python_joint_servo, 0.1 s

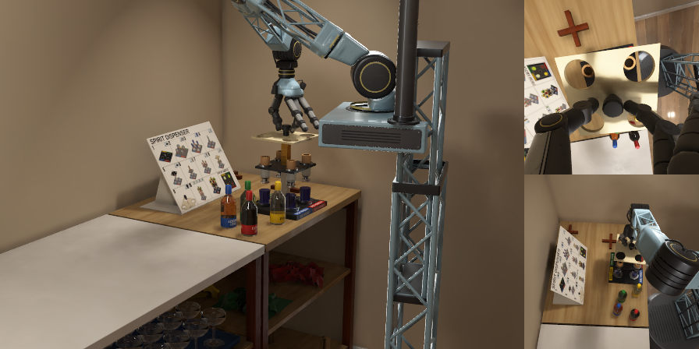R joints -14 55 -73 128 -111 -57 -74, 424 -334 311, 0 1 -100, -88 48 0, 42, tips 0 -34 176, 30 125 157, 0 31 178, -30 122 159. Torso joints 708. Base. Camera -310 2367 827, 28 -93 -24, -96 -29 1
arm.servo_j([-0.239, 0.956, -1.275, 2.241, -1.945, -1.000, -1.290])
arm.gripper.move(0.042)
arm.move_thumb(0.000, -0.034, 0.176)
arm.move_index(0.030, 0.125, 0.157)
arm.move_middle(0.000, 0.031, 0.178)
arm.move_ring(-0.030, 0.122, 0.159)
torso.move(0.708)
base.move(0.000, 0.000, 0.000)

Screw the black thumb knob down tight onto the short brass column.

arm.servo_j([-0.221, 0.902, -1.234, 2.240, -1.990, -0.946, -1.650])
arm.gripper.move(0.043)
arm.move_thumb(0.000, -0.035, 0.176)
arm.move_index(0.030, 0.124, 0.157)
arm.move_middle(0.000, 0.032, 0.178)
arm.move_ring(-0.030, 0.125, 0.156)
torso.move(0.707)
